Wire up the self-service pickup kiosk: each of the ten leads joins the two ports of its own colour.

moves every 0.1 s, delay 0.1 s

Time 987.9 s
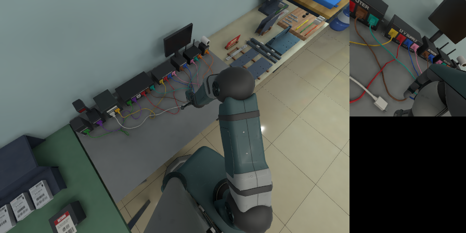C567 R519710363501600500482500598016t515525625i515568625m506543575e533576304 E548569

R500506500
hold
hold
R500500500
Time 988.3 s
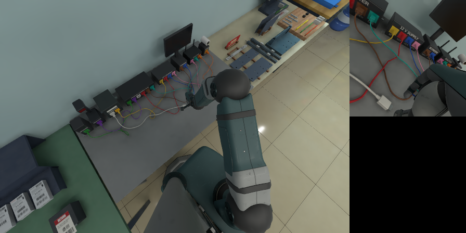C567 R519714364500600500483500599016t515525625i515568625m506543575e533579305 E548569

hold
R497503499
R493505498500499500500
R490507498500498500500
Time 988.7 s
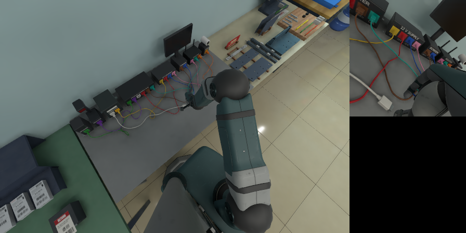C567 R518714364500600500483500598016t515525625i515568625m506543575e533579305 E548569

R490508499500498500500
R490511498500498500500
R491512498500498500500
R494512498
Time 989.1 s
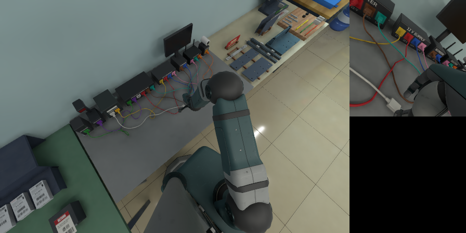C567 R514718363500600500480500598016t515525625i515568625m506543575e530582306 E548569

R497511499
R499509500
R500507500
R500504500
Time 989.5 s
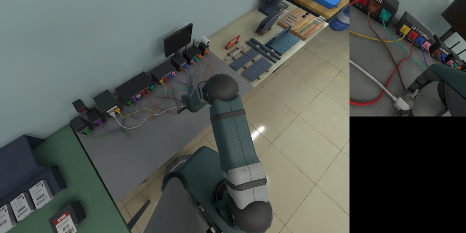C567 R513723363500600500479500598016t515525625i515568625m506543575e529586307 E548569

hold
Rt501506500i500495500
hold
Rt500506500i500495500
Rt500505500i500494500
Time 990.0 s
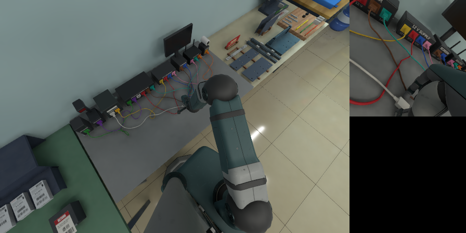C567 R513723363500600500479500598011t515528625i515565626m506543575e529587308 E548569

Rt500506500i501494500
Rt500506500i501494500
Rt500502499i500497499
Rt501507498i501494498m500500499
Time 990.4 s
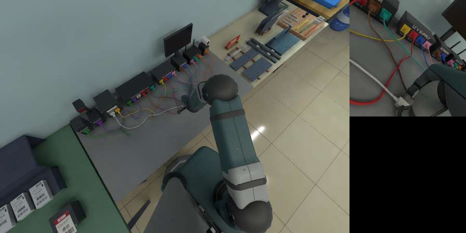C567 R513723363500600500479500598005t515532625i516560626m506543575e529587308 E548569

Rt501511496i502489496m500500497
Rt501515495i502487495
Rm500500497
Ri502487496m500500497
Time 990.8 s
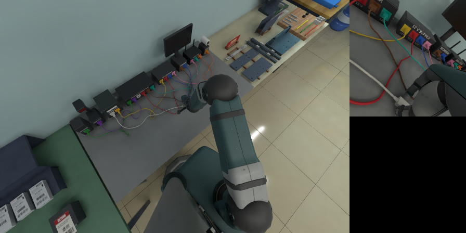C567 R513723363500600500479500598003t515533624i516559625m506543573e529587308 E548569

Rm500500497
Rm500500497
hold
R501500500t502516495i503485494m500500497
R501494500t502519493i503481492m500500497
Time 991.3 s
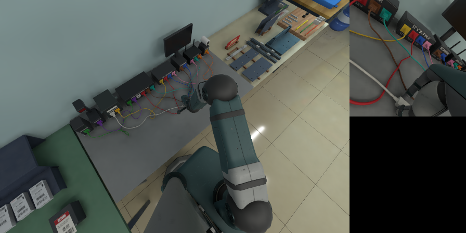C567 R513723363500600500479500598003t515533624i516559626m507544568e529587308 E548569

R500487500t502520493m500500497
R500480499500499499500m500500497
R500477498500498499500m500501498
R500477498502497498500
